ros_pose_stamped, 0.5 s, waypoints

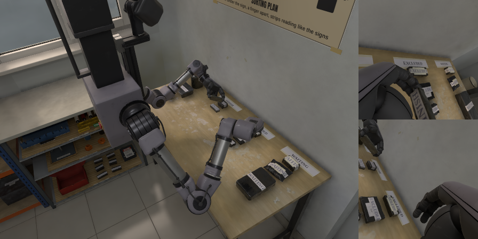R 504 -293 228, 26 10 -96, 78 57 27, 43, tips 15 18 124, 23 76 125, 5 76 125, -11 40 66, -27 38 59. L 566 80 180, -50 -81 -30, -82 35 45, 71, tips 15 -6 124, 25 -92 125, 5 -92 125, -12 -42 56, -28 -39 51. Base. Camera -114 -904 1075, 30 69 -66, 88 -47 -9
right_pose: {position: {x: 0.5040, y: -0.2934, z: 0.2283}, orientation: {x: 0.454, y: 0.880, z: 0.103, w: 0.092}}
right_gripper: {position: 0.0430}
right_thumb: {thumb_x: 0.0146, thumb_y: 0.0178, thumb_z: 0.1245}
right_index: {index_x: 0.0231, index_y: 0.0756, index_z: 0.1251}
right_middle: {middle_x: 0.0050, middle_y: 0.0760, middle_z: 0.1250}
right_ring: {ring_x: -0.0113, ring_y: 0.0399, ring_z: 0.0658}
right_little: {little_x: -0.0271, little_y: 0.0377, little_z: 0.0593}
left_pose: {position: {x: 0.5664, y: 0.0802, z: 0.1796}, orientation: {x: 0.551, y: -0.588, z: 0.153, w: 0.572}}
left_gripper: {position: 0.0709}
left_thumb: {thumb_x: 0.0151, thumb_y: -0.0061, thumb_z: 0.1244}
left_index: {index_x: 0.0246, index_y: -0.0921, index_z: 0.1255}
left_middle: {middle_x: 0.0050, middle_y: -0.0920, middle_z: 0.1252}
left_ring: {ring_x: -0.0117, ring_y: -0.0424, ring_z: 0.0558}
left_little: {little_x: -0.0276, little_y: -0.0394, little_z: 0.0510}
base: {forward: 0.0000, left: 0.0000, turn_left: 0.000}

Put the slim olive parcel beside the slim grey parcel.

right_pose: {position: {x: 0.4991, y: -0.3096, z: 0.2243}, orientation: {x: 0.436, y: 0.886, z: 0.081, w: 0.136}}
right_gripper: {position: 0.0431}
right_thumb: {thumb_x: 0.0147, thumb_y: 0.0178, thumb_z: 0.1245}
right_index: {index_x: 0.0234, index_y: 0.0750, index_z: 0.1251}
right_middle: {middle_x: 0.0050, middle_y: 0.0753, middle_z: 0.1249}
right_ring: {ring_x: -0.0114, ring_y: 0.0398, ring_z: 0.0658}
right_little: {little_x: -0.0273, little_y: 0.0376, little_z: 0.0594}
left_pose: {position: {x: 0.5695, y: 0.1083, z: 0.1511}, orientation: {x: 0.455, y: -0.784, z: 0.151, w: 0.394}}
left_gripper: {position: 0.0563}
left_thumb: {thumb_x: 0.0162, thumb_y: -0.0207, thumb_z: 0.1244}
left_index: {index_x: 0.0247, index_y: -0.0859, index_z: 0.1259}
left_middle: {middle_x: 0.0050, middle_y: -0.0837, middle_z: 0.1246}
left_ring: {ring_x: -0.0116, ring_y: -0.0421, ring_z: 0.0563}
left_little: {little_x: -0.0272, little_y: -0.0388, little_z: 0.0518}
base: {forward: 0.0000, left: 0.0001, turn_left: 0.001}
